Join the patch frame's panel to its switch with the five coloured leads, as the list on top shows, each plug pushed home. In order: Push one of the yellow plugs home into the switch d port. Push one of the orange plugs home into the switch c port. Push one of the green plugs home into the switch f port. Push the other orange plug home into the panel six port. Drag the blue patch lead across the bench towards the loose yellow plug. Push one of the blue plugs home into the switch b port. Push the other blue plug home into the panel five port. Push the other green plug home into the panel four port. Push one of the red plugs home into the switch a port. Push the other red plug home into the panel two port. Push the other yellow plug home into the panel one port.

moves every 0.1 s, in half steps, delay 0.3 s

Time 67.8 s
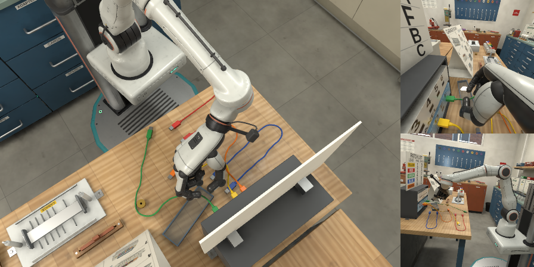C566 R490715305513586450405496468007t524546654i525587657m509562606r486557594l469555585e442637424

R475510539501538496500i500501500
R476514537503538497500
R479518537503538497500
R477520536503538497500
R477520536503538500500
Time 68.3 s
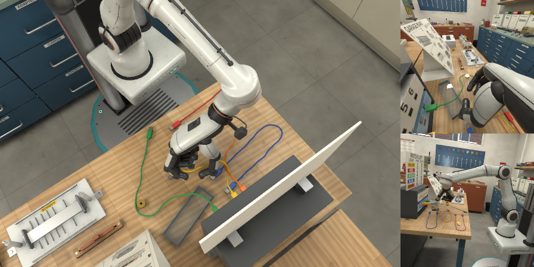C566 R483717317499586448400502506012t524543654i525591657m509562606r486557594l469555585e445638422

R477524536504540501500
R479526534504540501500
R480526530503536503500
R484526525503530503500
R486528520503524503500
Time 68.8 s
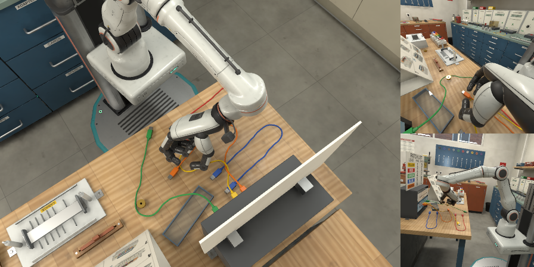C566 R476723327481586453409502541012t524543654i525591657m509562606r486557594l469555585e449642417

R491532511502514501500
R495528506502506501500
R496520505
R499508502
R499502502
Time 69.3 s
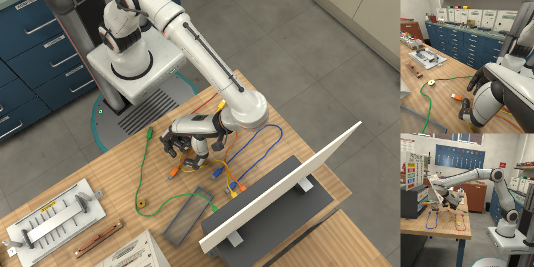C566 R473731331472586459418500557012t524543654i525591657m509562606r486557594l469555585e453645413

hold
hold
R495498496498504499500
R492502491498508499500
R484512481500514500500
R481520476500518500500
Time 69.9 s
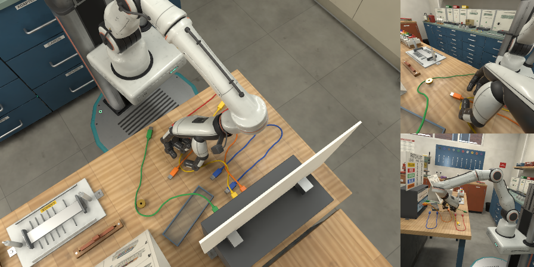C566 R473733332471587459418500557012t524543654i525591657m509562606r486557594l469555585e453645412

R484528479500514500500
R489530488500508500500t500503500i500497500
R495522496t500505500i500495500
R498510499498500499500t500505500i500495500
R499506502i501495500
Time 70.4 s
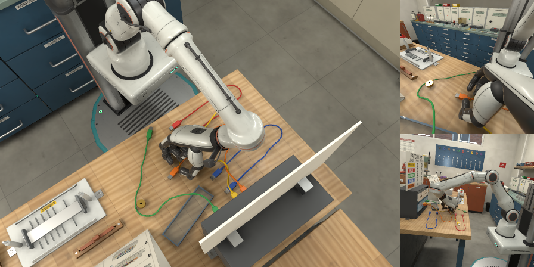C566 R469738327466587463426499567012t524543654i525591657m509562606r486557594l469555585e455651405

Ri501495500
Rt499502500
R499504502t499503501i500496501
Rt500502499i500497499m500500499r500500499
Rt500509496i501491495m500500496r500501496l501501497
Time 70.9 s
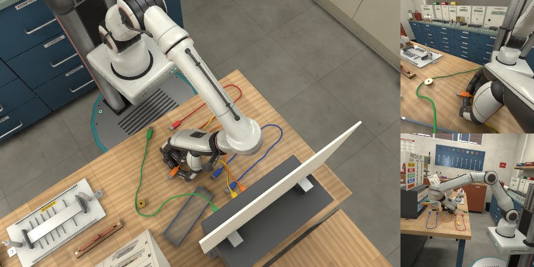C566 R469740326466586463427500568003t525548654i526583656m509562605r486557594l469555585e455651405

Rt501516492i503485491m500499495r500500496l501501496
Rt501517492i503484491m500500495r500500496
Rt501518492i503482491m500500495r500500496l501501496
Rm500500496r500500496
Rm500500496r500501496l501501497
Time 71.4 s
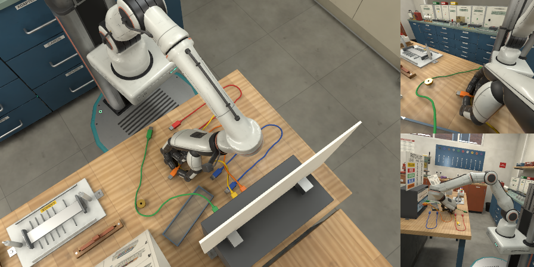C566 R469740326466586463426500568000t525550653i526581655m509561600r486557590l470556581e455651405

R499498502t502519491i504482490m500500496r500501496l500501497
R499492502m500500496r500501496l500501497
R497480500m500501496r499501496l500501497
R497468500t501515493i502485492m500501497r499501497l500501497
R500460500500498497500t500510496i501489495m500501497r499501497l500501497
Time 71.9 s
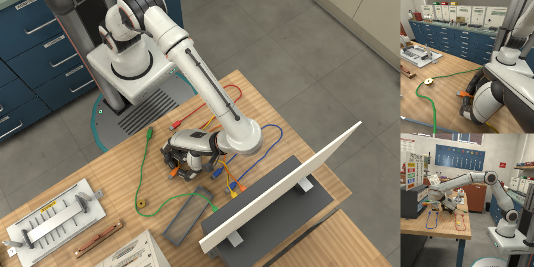C566 R469739327466586463426500568000t525550654i527581656m509562592r486558583l470558575e455651405

R501456498500492497500t500508497i501491496m500501497r500502498l500501498
R505450494498484496500t501510496i502489495m500502498
R509446489495478493500i502490495m500501500r500502499
R512444486495472493500r499502500
R514442483495466493500t501509496i502491495
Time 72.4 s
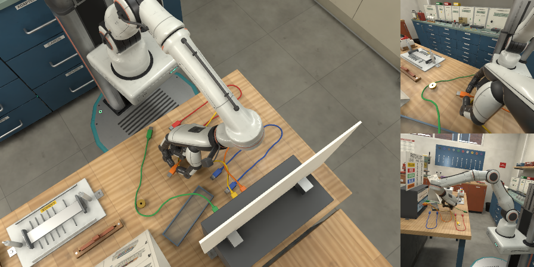C566 R470729325471587461422502563001t525550654i526581657m509564588r486560579l469560572e452647409

R516442482495464493500t501510496i502490495l500500501
R516446482495464493500
R517450480495464496500t501512495i502488494
R518452479495464496500t501514494i502486493
R519458477496464499500t502516493i503485492
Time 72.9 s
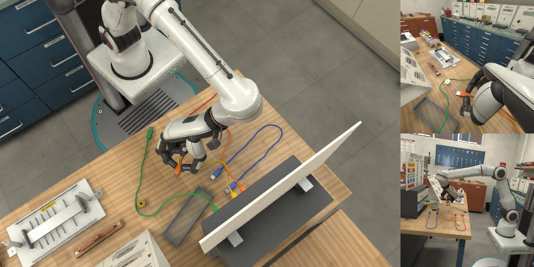C566 R476714320491587451407510535001t525550654i526581657m509564589r485561579l468560572e445640419

R519460477494464500500t502517491i504483490
R519466477496464502500t502519490i504481489
R519472477496464502500
R521478476496464505500
R522482474496464507500
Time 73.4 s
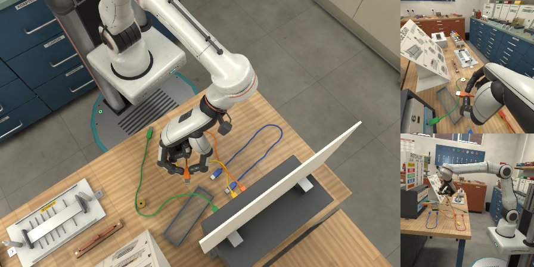C566 R482703313509586449401511501000t525551654i529581657m509564589r485562579l468560572e440636425

R522490474496464507500
R522496474496464507500
R519500477498468509500
R518506479498474509500
R517514480499484504500
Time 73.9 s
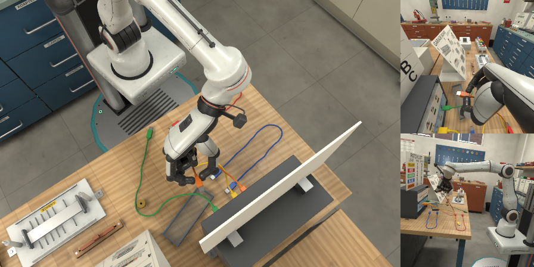C566 R490699305521586454407504464001t524550654i526581657m509564589r485562579l468560572e437635427

R514520483499490502500
R508518488
R502512494t503517492i503483490
Rt503516493i503484491l501500500
Rt502512495i502488493m500501499r500501498l501500499
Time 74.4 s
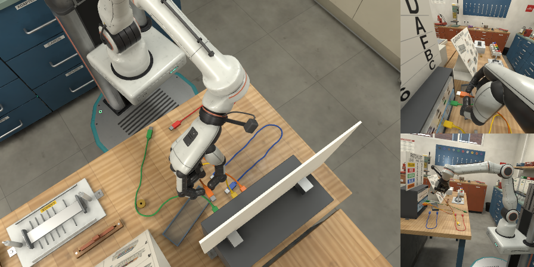C566 R494703301523587456412500453001t524551654i526581657m509564589r485562579l468560572e438636425

Rt502508496i502491495
Rr500500499
Rm500499501
hold
hold
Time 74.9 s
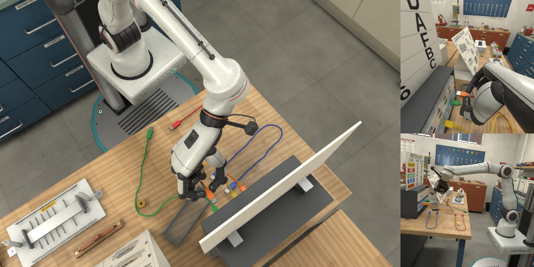C566 R494704300524586456412500453002t525550654i526581657m509565588r485562578l468560571e439636425

R500498497
R502500494500500503500
R505500491499500504500
R506498490
R505498491499500502500
R505500491
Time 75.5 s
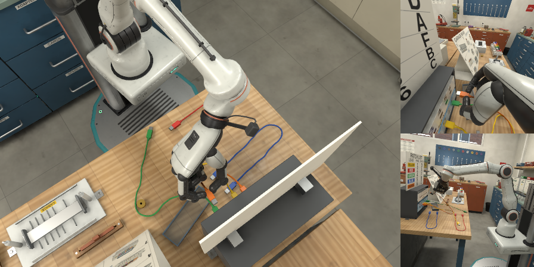C566 R495705299522587456412499453001t525550654i526581657m509564589r486562578l468560571e440637424

R505498491499500502500
R504498493
R504498493
R504498493
R502498494
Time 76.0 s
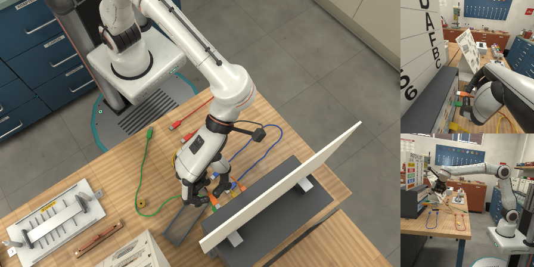C566 R497705296521587455412497453001t525550654i526581657m509564589r486562578l468560571e442638421

R504498495
R505498494t501511496i502490495r500500501l501500501
R505498494t501513494i502488493
Rt502515493i503486492
Rt502516493i503484491
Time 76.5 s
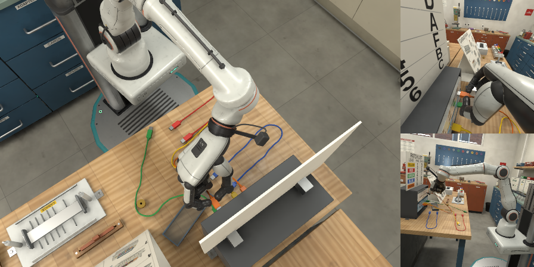C566 R498704294521587455412497453001t525550654i526581657m509564589r486561579l469560571e444639419

Rt502518492i503482490
Rt503519491i503481489
hold
hold
R501500496
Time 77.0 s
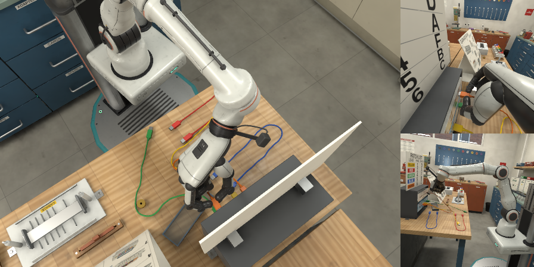C566 R498704294521587455412497453001t524550654i526581657m509564589r486561580l469560572e444639419

R502500494
R504498493
R506496490
R508498491
R508502491
R506502492500498500500
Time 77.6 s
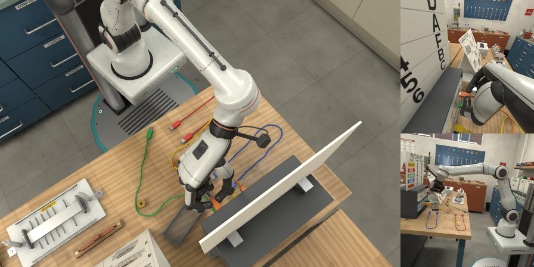C566 R499704293521587455412497453000t523551654i526581657m509564589r486561580l469560572e445640418

R505498491
R502498494500496500500
R501500496500494500500
R500500497
R500500500
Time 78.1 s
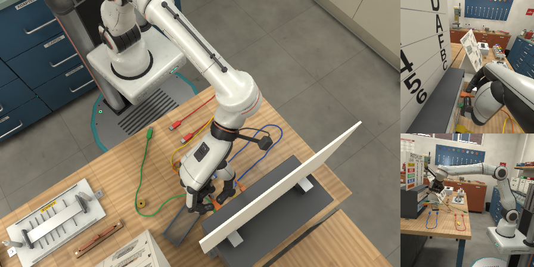C566 R499704292522587455413497452000t522551654i526581657m509564589r486561580l469560572e445640418

R499500502500498500500
R497500503
hold
Rt504516493i503483490r500500499
Rt504512495i502487493m500501499r500501498l500500499
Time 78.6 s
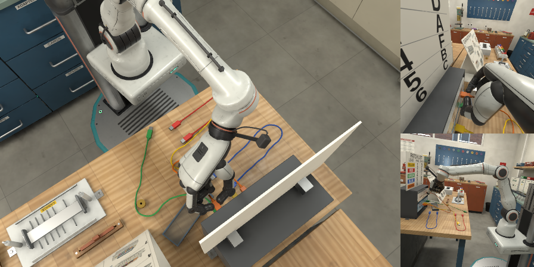C566 R499704292523587455413497450001t523551654i526581657m509564589r486561580l469560572e444639419

Rt504508497i502491495
R499500502502500501500t503507497i502492495r500500499
Rt501503499i501496498m500499500
Rt499500500i499500500m500499501r500500501l500500501
Rt499499500i499501500
Rt500498500i500501500
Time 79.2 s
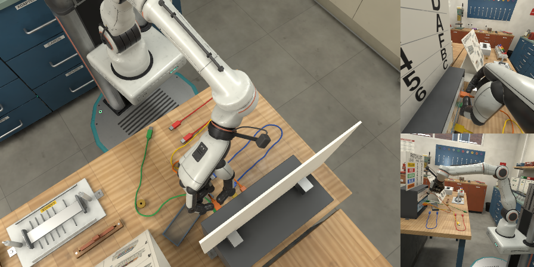C566 R499705292523587456414497450002t524550654i526581656m509565588r486562578l468560571e444639419

Rt500498500i500502500l501500500
Rt500498500
Ri500502500
Rt501500500m500499503r500499502l500499502
Rm500499508r500497505l501497506
Rm500499508r500497509l502495506
Rm500500509r500499506l501499504
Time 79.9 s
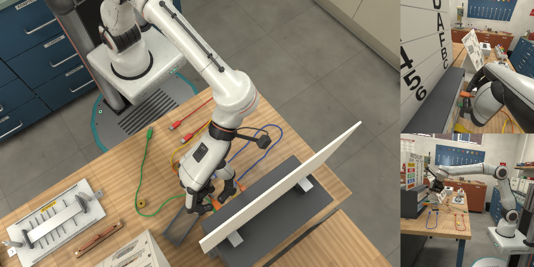C566 R499705292522587456414497450006t524547654i525585657m509563590r486561580l468560572e444639419

Rm500500503r500500503l501500502
Rm500500503r500500503l500500502
R496494502m500500503l500500502
R495488506r499500503l500500502
R491478516m500500503r499500503l501500502
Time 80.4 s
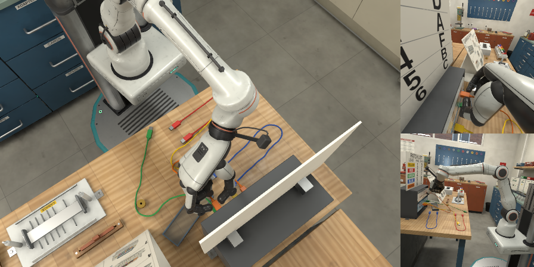C566 R499705292522587456414497450006t524547654i525586657m509562600r486559589l469556579e444639419

R491468526t500499501i499501500m500500503l501500502
R503466542498496499500r500499502l501500503
R520474559497494497500
R539488575498490496500t500499500i500501500l500499502
R552502581498488496500
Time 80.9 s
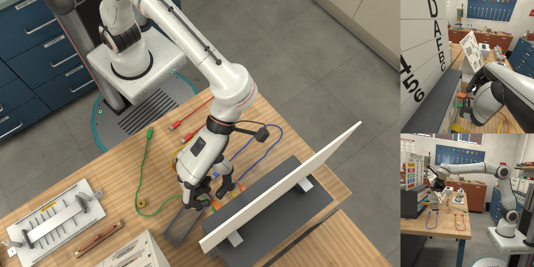C566 R499699298524587456414497449007t524547655i525587657m509562605r485558593l470556583e440637424

R556512585498488496500t500498500i500501500
R559518588500486494500t500499500i500501499
R558524586501484496500
R555530584501484498500
R555536581501486498500
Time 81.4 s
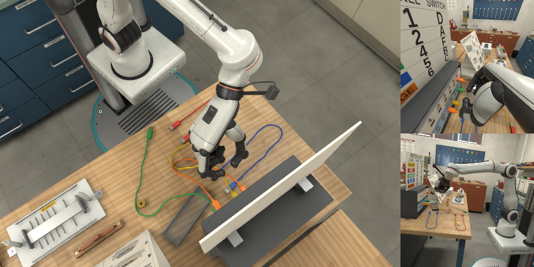C566 R513700320531584456420499440009t524545655i525588657m509562605r486558594l469555585e436633434

R556540579504486498500
R556546579504484498500
R553550577503484500500
R551554575504484501500
R551556573506486502500
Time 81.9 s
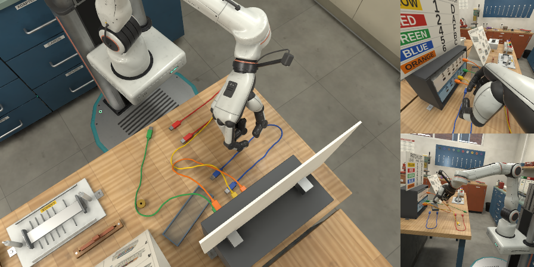C566 R527708341537584461428500431009t524545655i525588656m509562605r486558594l469555585e436633439

R548556570506486502500
R543556563503488503500
R532548546503490503500
R519540527
R508528512503496500500
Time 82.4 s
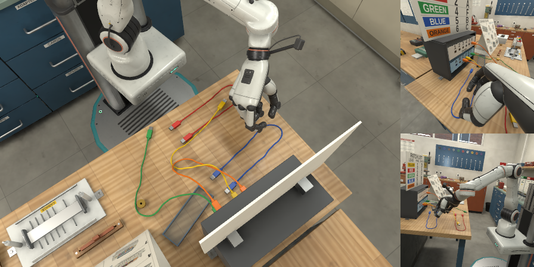C566 R543725363540586467438499422009t524545655i525588656m509562605r486558594l469555585e443634440

R500520503
R497508500
hold
hold
hold
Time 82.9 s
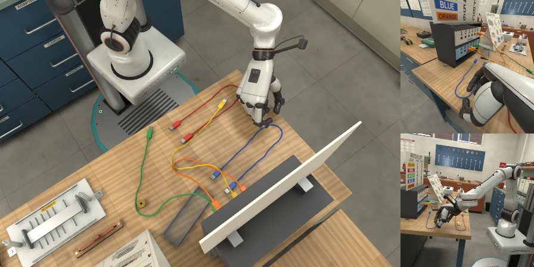C566 R546733367540587470440499420009t524545655i525588656m509562605r486558594l469555585e446635440

hold
hold
R497498497
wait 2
R501500498
R505502494
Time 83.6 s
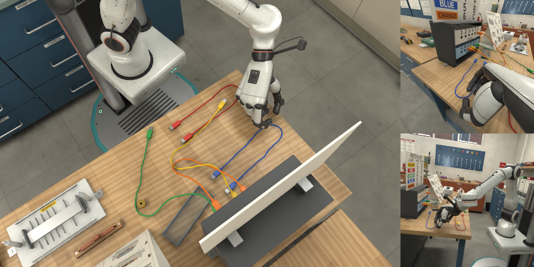C566 R546733366540587470440500420009t524545655i525588656m509562605r486558594l469555585e446635440

R513510485
R517520480
R513528485
R508530491t500503500i500498500
R501520496t500506500i500496501
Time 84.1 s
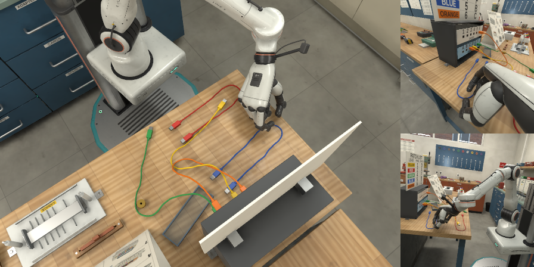C566 R549736363540587470440500420009t524545655i525588656m509562605r486558594l469555585e450637438

R498512499i500495500
Ri501495500
Rt500502500i501495500
Rt499502500i500495500
Rt499503500i500495500
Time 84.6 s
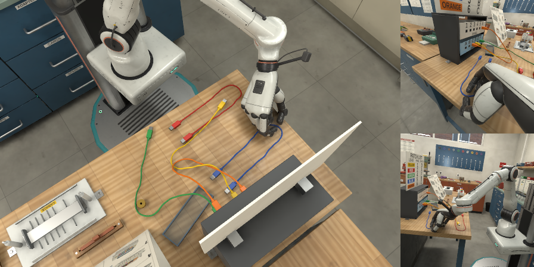C566 R550740362540587470440500420001t525550654i525583656m509562605r486558594l469555585e453638437

Ri500495500
Rt499503500i501495500
Rt499503500
Rt499504501i500497500
Ri500495499
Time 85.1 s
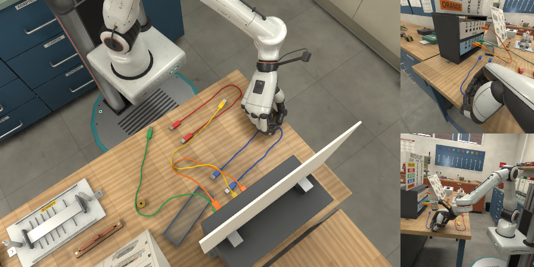C566 R550740362540587470440500420000t525554654i526576657m509562605r486558594l469555585e453638437

Rt499504500
Rt499504500
Rt500502499i501497498l501500499
Rt500510495i502490494m500500497r500500497l501501497
R497496500500498500500t502517491i504483489m500499495r500500496l501501496
R500486503500496500500t502520489i504480487r500500496l501501496
R507478511498492499500i504481487m500500495r500500496l501501496
R512478520500488500500t501516491i503484490m500500495r500501496l501501497
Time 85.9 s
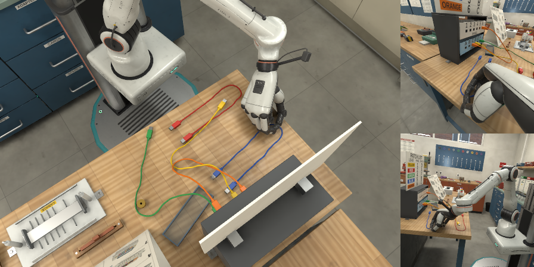C566 R550740362540587470440500420000t525556655i527573657m509562603r486558592l470556583e453638437

R518482531500486500500t500512494i502488493m500500496r500501496l501501497
R529486540500484500500t500510495i502490494m500500496r500501496l500501497
R532494546500484500500m500500496r500501496l500501497
R531496550500484500500m500500496r500501496l500501497
R527496552501484498500m500501496r500501496l500501497
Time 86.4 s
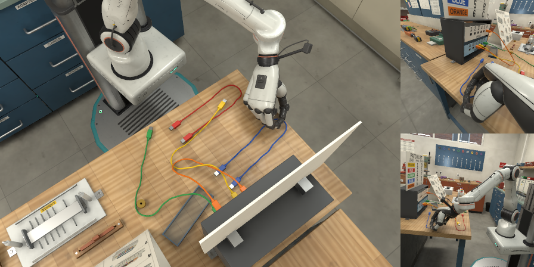C566 R555735369543587475450500413000t526556655i527573658m510562595r486558585l470558576e450637440

R523496554501484498500i499490493r499501497
R516496556500484500500t498512493i499489492m500502498r499502498
R509498557500484500500t499510494i500490493
R499498557501484498500t500511494i502489493
R489498553501482498500
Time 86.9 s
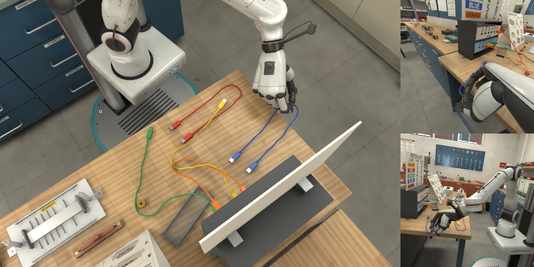C566 R563735383546587481462499407000t526556656i527573658m510563590r486560580l469559572e449636443

R474500546501482498500t501513493i503487492
R462504538501484498500t501515492i503485491
R454504529502484501500t502517491i504484489
R446506520502484501500t502519489i504482487
R443508509502484501500t502520488i504480486
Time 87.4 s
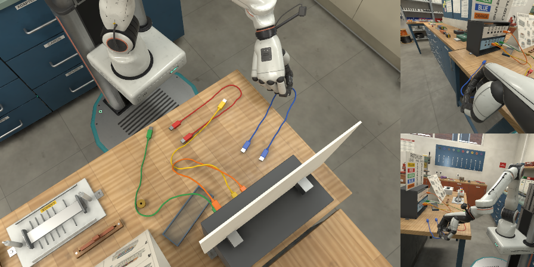C566 R559736399550586488478499402000t525557655i527573658m510564589r485561579l469559572e440633446

R442512500502484501500t502521488
R447510494500486500500
R458508493500488500500i504480486
R468506494
R480504496502498501500
